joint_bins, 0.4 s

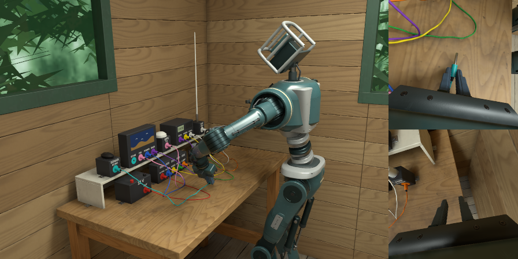R joints 81 88 -97 120 61 -52 42, 441 -397 980, 50 0 -87, 0 -100 0, 27. L joints 54 70 -88 110 97 -48 -66, 348 233 852, -3 -50 -86, -100 5 0, 13. Torso joints 466. Base. Camera -486 1632 1559, 53 -81 -26, -84 -54 -3

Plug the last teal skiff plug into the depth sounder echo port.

128 128 128 128 128 128 128 62 147 158 148 160 130 115 187 0 128 128 128 128
